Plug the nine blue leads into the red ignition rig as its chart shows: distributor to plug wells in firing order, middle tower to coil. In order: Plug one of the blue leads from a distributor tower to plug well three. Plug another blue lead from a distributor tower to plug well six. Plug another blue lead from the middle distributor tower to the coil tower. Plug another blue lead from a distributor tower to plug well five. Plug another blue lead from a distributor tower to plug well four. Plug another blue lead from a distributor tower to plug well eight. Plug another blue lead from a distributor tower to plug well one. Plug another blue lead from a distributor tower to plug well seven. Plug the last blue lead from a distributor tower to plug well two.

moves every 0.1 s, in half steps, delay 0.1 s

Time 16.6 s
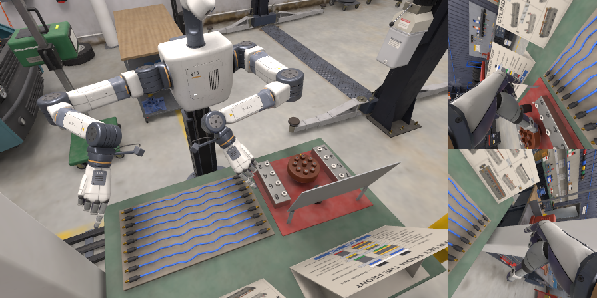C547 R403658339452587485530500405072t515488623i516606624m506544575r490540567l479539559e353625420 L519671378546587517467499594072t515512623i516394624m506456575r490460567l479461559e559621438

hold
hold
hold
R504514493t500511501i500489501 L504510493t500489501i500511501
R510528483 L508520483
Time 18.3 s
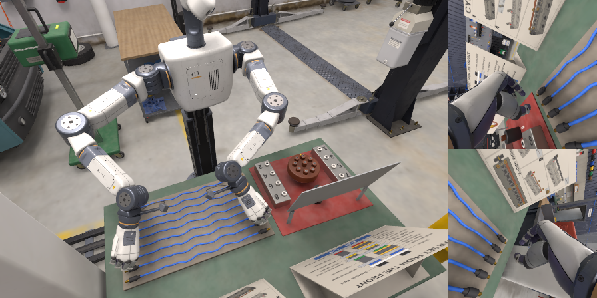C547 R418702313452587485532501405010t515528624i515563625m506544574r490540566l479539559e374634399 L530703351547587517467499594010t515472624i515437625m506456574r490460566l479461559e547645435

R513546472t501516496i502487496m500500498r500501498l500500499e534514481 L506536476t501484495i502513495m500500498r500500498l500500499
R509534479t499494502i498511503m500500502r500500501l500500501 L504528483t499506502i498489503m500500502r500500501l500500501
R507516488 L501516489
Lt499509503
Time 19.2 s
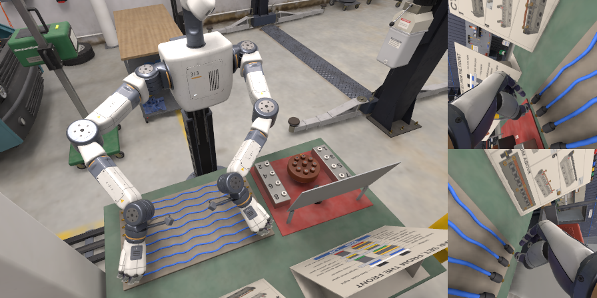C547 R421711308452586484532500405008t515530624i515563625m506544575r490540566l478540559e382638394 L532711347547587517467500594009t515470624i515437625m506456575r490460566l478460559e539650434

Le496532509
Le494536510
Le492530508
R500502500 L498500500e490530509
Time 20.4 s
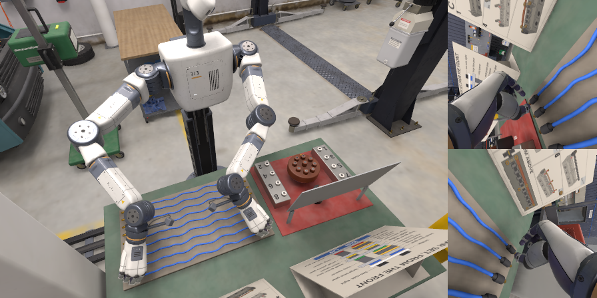C547 R421713308453587483533500405011t515529624i515564625m506544575r490540566l478540559e383639394 L531713347547587517467500594011t515471624i515436625m506456575r490460566l478460559e535660437

R500530500500498500500 L500530498
R500522502 L500522500
R500512502
R500504500
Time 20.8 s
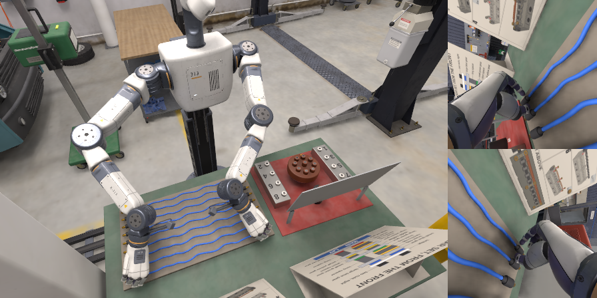C547 R421720308453587484534500406012t515528624i515565625m506544575r490540566l478540559e384641394 L531720346547587517467500594011t515471624i515435625m506456575r490460566l478460559e533660436

L500502500
hold
Lt501501500
Rt500505500i500496500 Lt501495500i500504500
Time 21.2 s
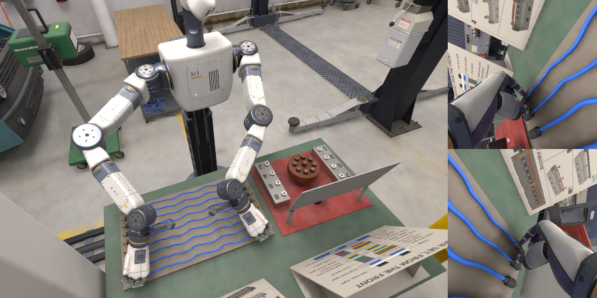C547 R421720308453587483534500406011t515528624i515565625m506544575r490540566l478540559e384642394 L531720346547587516467500594011t515471624i515435625m506456575r490460566l478460559e533660436

hold
hold
Rt500504500i500496500 Lt501495500i501505500
Ri500496500 Lt501495500i501505500
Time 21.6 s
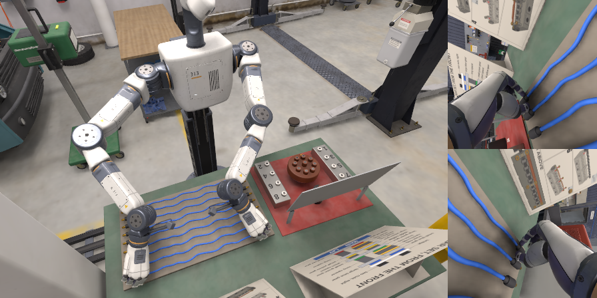C547 R421720308453587483534500406005t515533624i515562625m506544575r490540566l478540559e384642394 L531720346547587516467500594007t514468625i515437625m506456575r490460566l478460559e533660436

Rt501500500i500499500 Lt501495500
Rt501509497i501491497m500500498r500501499l501500499 Lt500498499i500503499
Rt502518493i503482492m500500497r500500497l500500497 Lt501489496i502512496m500500498r500500499l501500499
Rt503524490i505477489l501500497 Lt502480492i503521492m500500497r500500497l501500497
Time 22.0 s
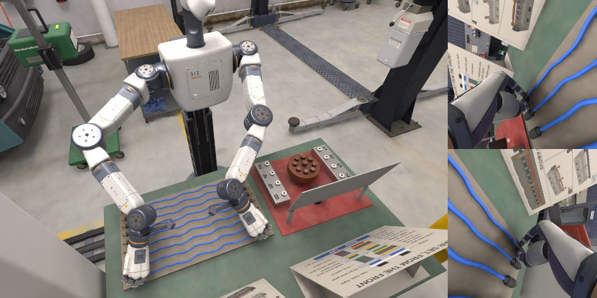C547 R421720308453587483534500406003t515534624i516560625m506544574r490540565l479540559e384642394 L531720346547587516467500594004t515466625i515438626m506456575r490460566l478460559e533660436

Ri504478490m500500497r500500497 Lt503475490i505526489
Ri504478491m500500497r500500497l501501498 Lm500500497r500500497
Rt502523491m500500497l500500498 Lm500500497r500500497l500500498
Rm500500497r500500497l500500498 Lm500500497l500500498
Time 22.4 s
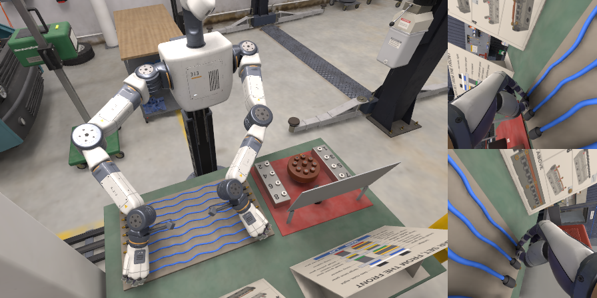C547 R420720308453587483533500406001t515535623i519559625m506544570r490540562l479540555e384642394 L531720346547587516467500594001t515464624i515440626m506456571r490460562l479460556e533660436

Rt504522491i500477489m500500497r500500497l500500498 Lm500500497r500500497l500499498
hold
Rt507522492i500477490m500500497r500501498l500501498 Lm500500497r500499497l500499498
hold
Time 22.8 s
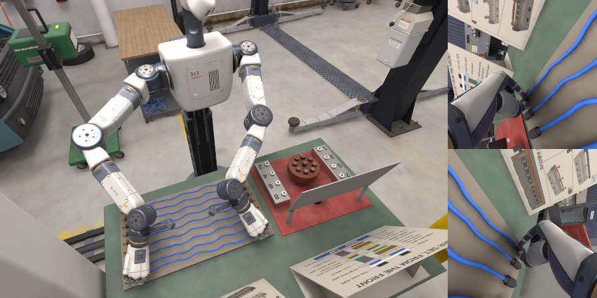C547 R421720308453587483534500406001t513535623i516559625m506544567r490540559l479540553e384642394 L531720346547587516467500594002t515464624i515440625m506456568r490460559l479459554e533660436

Rt506523491i504478491m500500497r500501498 Lm500500497r500499498l500499498
R500490500 L502492500
R502474500i503477490m500501498r500501499l500501499 L502474500i505525489m500500497r500499499
R509460512 L509458510t503480492i504522491r500499499l500500499e546482501
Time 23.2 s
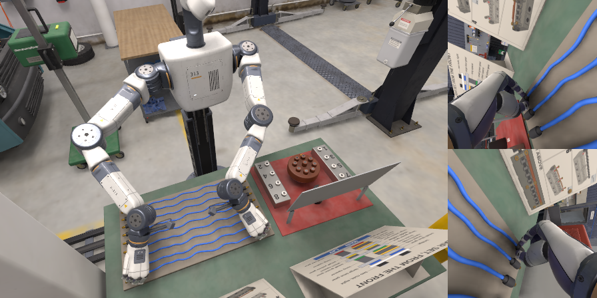C547 R421719308453587483534500406002t515535624i517560625m506544564r490541557l478541552e384642394 L531719346547587517467500594002t515464624i515440625m506455565r490459557l478458552e533660436

R521456532 L521456532t502487496i503514495m500499498e578480507
R534454553501500498500t503523490r499502499 L539458554500500502500t501488496i502513495r499499499e606486520
R550450566502500493500 L553452569500500506500t502486495i503516494
R558450574503500489500 L563450575497500511500t502483494i503518493
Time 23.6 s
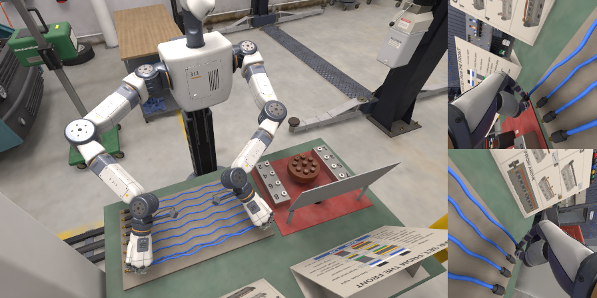C547 R426710315454587483534500406002t517535624i516559625m506545563r490542556l478542551e380638396 L536710353547587516467500594003t515465624i516440625m506455563r490458556l478458551e547657438

R565450576506500484500e484480508 L567450576494500518500t502480492i503520492
R568454573511502477500e485482508 L571454575494500524500t502478491i503523490
R570458571513502470500e489484507 L574456572491500531500t503475490i505525489e611508587
R571462567514500467500t501522491 L571462567491500535500t503476490
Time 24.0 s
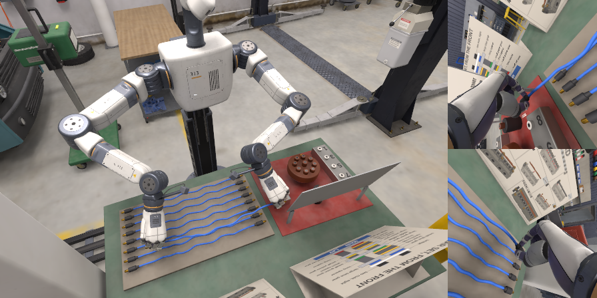C547 R440700330466593488534500406002t517536624i516560625m506545563r490543556l478542551e376634398 L549701368535593511468501595001t514464624i524441626m506454563r489457556l478458551e573656450

R572464562514500465500 L567464561489500536500t507477491
R575468559513500464500 L562466556489500536500t511476490i503524489
R577472559513500464500 L561470554489500536500
R579474560513500464500e505498497 L560472551489500538500
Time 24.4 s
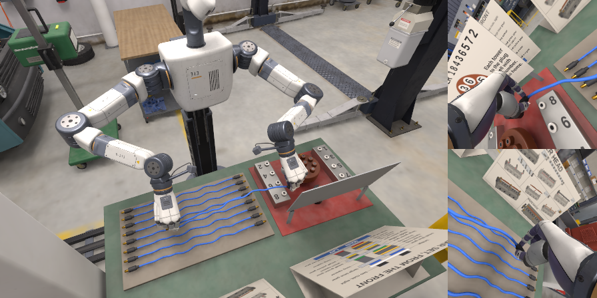C547 R455694344490599496533500406002t516535624i516560625m506545563r490543556l478542551e375633399 L561694380510599503468501595002t514465624i516441625m506454562r489457556l478458551e591658470

R583476559513500464500e511496493 L558476549489500538500t505477491i502521491
R585478559513500464500 L558476547489500536500t505475489i502524489
R589478558513500464500 L557478545489500536500t505477491i503521491
R589482556513500464500 L552480540489498536500t504480493i503519493
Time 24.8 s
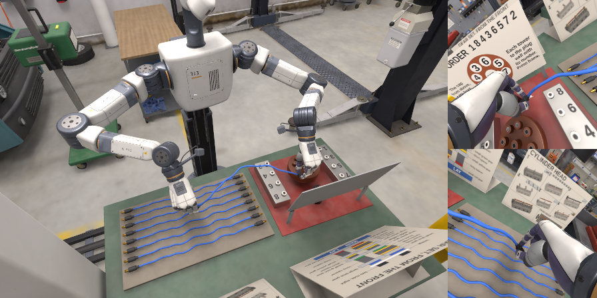C547 R473689356515599505533500406002t516536624i516560625m506545563r490543556l478542551e376633398 L572688390485599495468500595002t516465624i516441625m506454562r489457556l478458551e601657490

R590486553514500465500 L547484540489498536500t503487496i500512496r500499499
R591488551512500466500 L545486538488498534500t503489496i499511496
R593488550512502466500e541524481 L542488537488498534500i502511496
R593492548512502466500e541524481 L538488536488498534500t501488496
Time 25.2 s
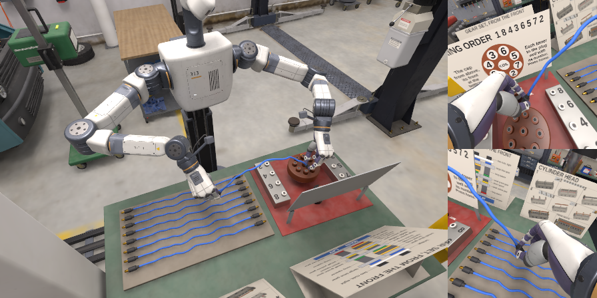C547 R493685367538591513533500406002t516536624i516560625m506545563r490543556l478542551e382637395 L581685398462591486467500594003t518465624i516440625m506454562r490457555l478458551e605656507

R596492546512504466500 L534490537488498534500t500488496e507482560
R598496543512504466500 L532492535488496534500e504486557
R600496543509506465500 L529494532488496534500e500490549
R600500543510506466500 L524498531488496534500
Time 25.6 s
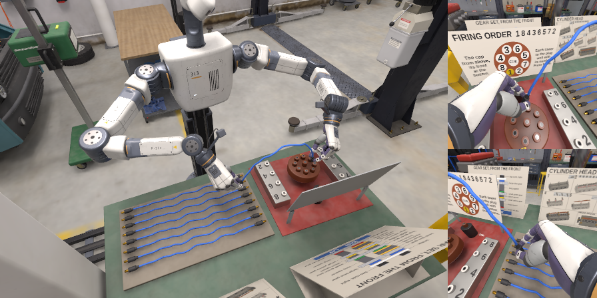C547 R513683377559578519531500405002t516536624i516560625m506545563r490543556l478542551e392644391 L587682405442578478465500594003t517465624i516440625m506454562r490457555l478458551e607653520

R601500540510506466500 L522498529490494532500
R601502538509506469500 L522500529489494528500t499489497
R601502540508508473500e587568509 L524502529490494525500
R601502540505510478500e596560513 L529506532491494521500
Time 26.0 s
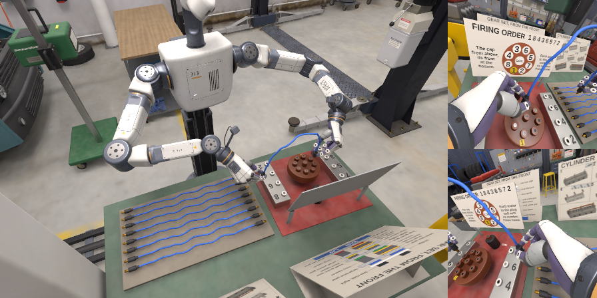C547 R535683385576562521527501404002t516536624i516560625m506545563r490543556l478542551e407657390 L591681411428562469461500592003t517465624i516440625m506454562r490457555l478458551e606652529

R603502540504510483500e601552517 L536510534494494516500
R605502539501510489500e611542521 L544516536496494509500
R606502537499512496500e618528526 L549522539499492504500
R606504537499512502500e623516530 L552528540500492500500
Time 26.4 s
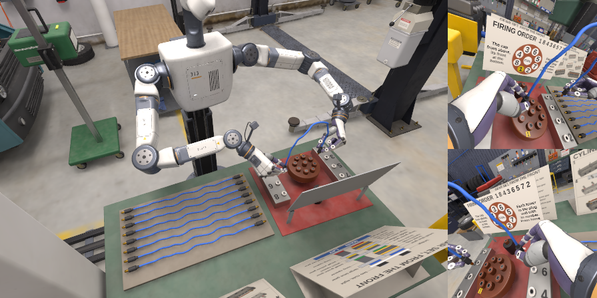C547 R556683393583553517520500402002t516536624i516560625m506545563r490543556l478542551e428668393 L599683417424554464457500590003t516466624i516440625m506454562r490457555l478458551e605651535

R606506537499512504500e623508537 L551534539501492498500
R603504538499512502500t500522491e616500541 L549538537501494498500
R594504536e603490540 L546538536501496498500
R576506530500506500500e579474527 L539534531
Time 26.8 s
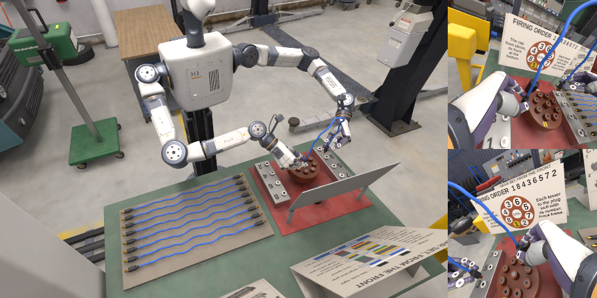C547 R578684401583555510512500401002t515536624i516560625m506545563r490543556l478542551e452670401 L609690425426555460452500588003t516466624i516440625m506454562r490457555l478458551e604649540

R551514520e555468513 L529532524500498500500
R527520510e530470503 L516532514
R509528504t504522491i504476489e510486499 L505534505
R500524500 L500524500
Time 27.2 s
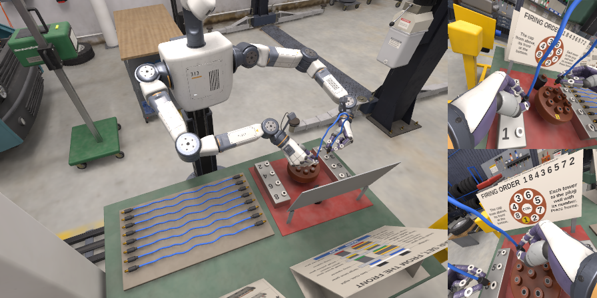C547 R588687404583555509510500401002t513536623i516560625m506545563r490543556l478542551e465665404 L615697430427555459451500587003t516466624i516440625m506454562r490457555l478458551e603651541

hold
L500502500t500488496
R500500500t506522491
hold
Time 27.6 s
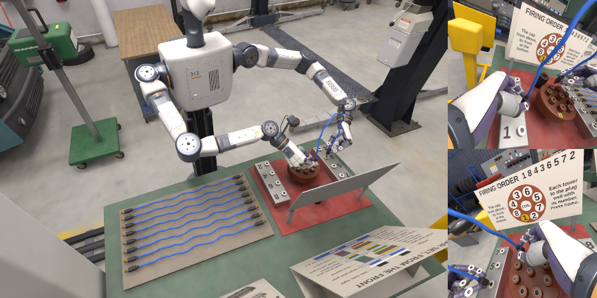C547 R587690404583555509510500401001t512536623i518559625m506545563r490543556l478542551e465665404 L615700429427555459451500587003t516466624i516440625m506454562r490457555l478458551e602654541

hold
Rt507522491
hold
hold
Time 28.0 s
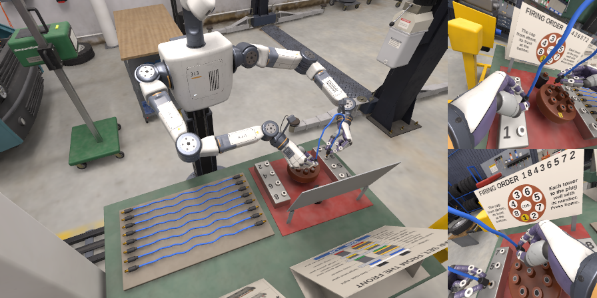C547 R587690404583555509510500401002t513536623i518559625m506545563r490543556l478542551e465665404 L615700429427555459451500587003t515465624i516440625m506454562r490457555l478458551e602654541

hold
Rt508522491
hold
hold
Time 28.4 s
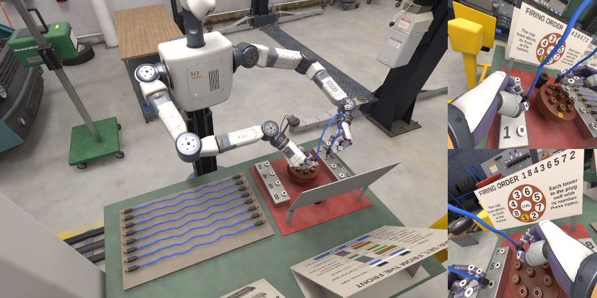C547 R587690404583555509510500401002t515536624i518559625m506545563r490543556l478542551e465665404 L615700429427555459451500587003t515465624i516440625m506454562r490457555l478458551e602654541

hold
hold
hold
hold
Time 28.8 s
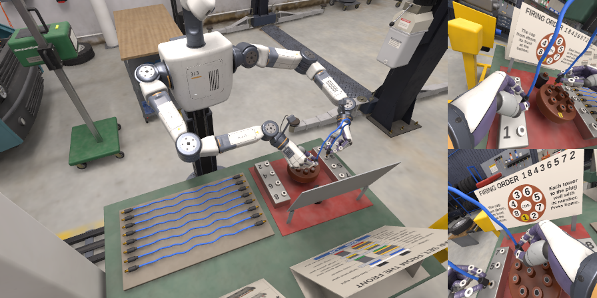C547 R587690404583555509510500401002t518535624i518559625m506545563r490543556l478542551e465665404 L615700429427555459451500587003t515465624i516440625m506454562r490457555l478458551e602654541

hold
hold
hold
hold
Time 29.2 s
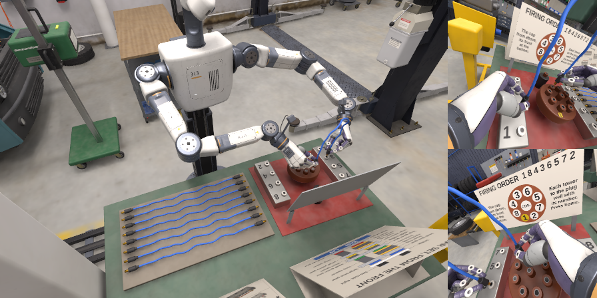C547 R587690404583555509510500401002t518535624i518559625m506545563r490543556l478542551e465665404 L615700429427555459451500587003t515465624i516440625m506454562r490457555l478458551e602654541

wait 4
R498508500494500501500 L500504500497500495500
R498514499490500502500 L502506500496500491500
R498516499t502523491 L500508500496500493500
R500512500 L500510500
R500512500 L498512500
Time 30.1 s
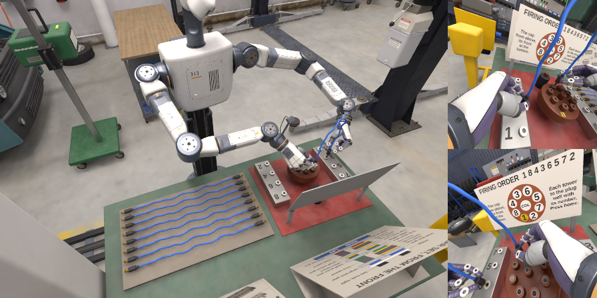C547 R587692404583556506510496401002t518535624i518559625m506545563r490543556l478542551e465665405 L615701429429557458451504587003t515465624i516440625m506454562r490457555l478458551e602654541

R500512500 L500512500
hold
hold
hold
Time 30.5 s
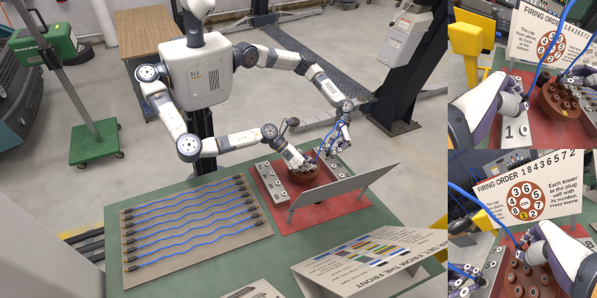C547 R587694404583556506511496401002t518535624i518559625m506545563r490543556l478542551e465667406 L615703429429557458451504587003t515465624i516440625m506454562r490457555l478458551e602656541

hold
hold
R502512501500500502500t503527488i503473487 L500512500t499486495i502513495
R502522501499500504500t504535481i505465480 L498522500502500500500t500481493i503518493r500500501
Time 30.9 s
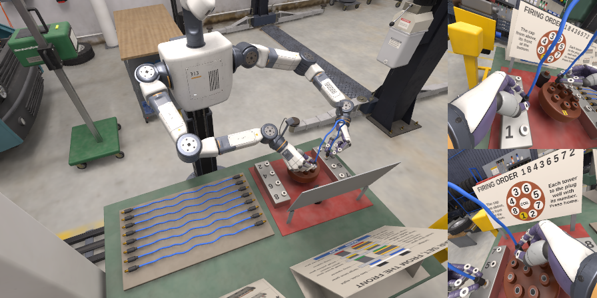C547 R587694404583556506511496401002t518535624i518559625m506545563r490543556l478542551e465667405 L615703429429557458451504587003t515465624i516440625m506454562r490457555l478458551e602656541

R503528503t504536480i506464479 L497528503t500479492i503520492
R503528505t504537480i508463478e503504505 L497528503t501475490i504524490
R504530507 L497530505t501472487i505528487
R506532507t502535481 L497532503t502468485i506532484r500500499
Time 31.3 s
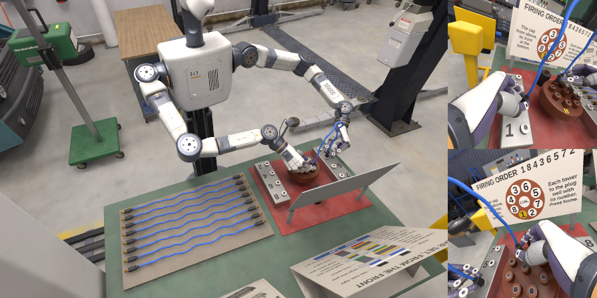C547 R587696404582556506510495401001t520537623i516560625m506545563r490543556l478542551e465667406 L614705430430557458451505587002t516464624i516440625m506454562r490457556l478458551e601657540

R506532509t501536480i508462478 L497530503t500466482i504536480
R506526507 L497530503t503463479i506539477
hold
hold
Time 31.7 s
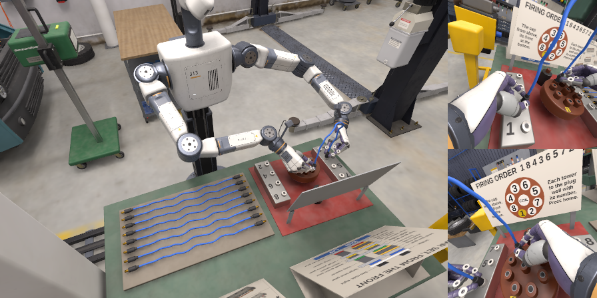C547 R587697404583556505510494401000t521538623i516560625m506545563r490543556l478542551e465668407 L614706430430557457451505587001t517463623i517439625m506454562r490457556l478458551e601659540

R505516503 L498516499t503464480
R504506499 L501508498
R505500497 L503500495
R503496497 L503496495
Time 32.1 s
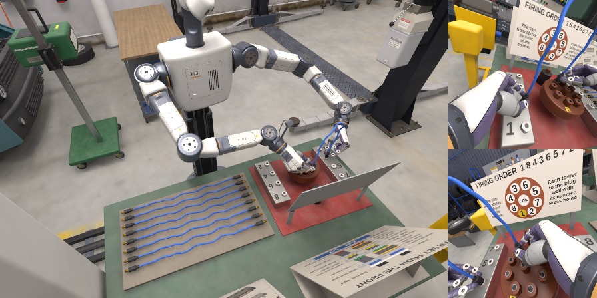C547 R587697404582557505510495401000t520537623i516560625m506545563r490543556l478542551e465668406 L614706430430557458451505587000t517462623i516439625m506454562r490457556l478458551e601658540

R503496497 L501496498
L501496498
hold
hold
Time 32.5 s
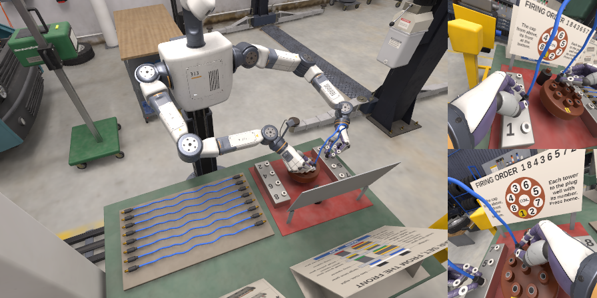C547 R587697404582558506511496401001t519537623i516560625m506545563r490543556l478542551e465667406 L615706430429558459452503587000t515462623i516439625m506454562r490457556l478458551e601658540

Rt502533484i507466482 Lt505467483i507536481
Rt500516494i503483494 Lt502484494i503518494
Rt500499500i500501500 Lt500501500i500499500
Rt500498500i500503500 Lt500502500i500497500
Rt500498500i500504500 Lt500502500i499496500
Rt500499499i500502500 Li500497500
